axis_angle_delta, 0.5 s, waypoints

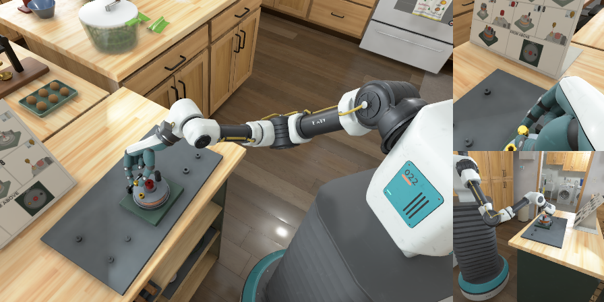R 558 -336 115, 32 55 -77, 87 -50 0, 2, tips 15 35 124, 16 58 125, 7 45 63, -10 43 56, -22 42 51. Camera 505 149 798, -24 -59 -77, -95 31 6

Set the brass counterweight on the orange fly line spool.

position: -0.2 0.5 -0.2; rotation: -0.29 -0.03 -0.96 0.1; gripper: 0.0; thumb: 0.1 1.3 -0.5; index: 0.2 -1.3 -0.5; middle: 0.0 0.0 0.0; ring: 0.0 0.0 0.0; little: 0.0 0.0 0.0
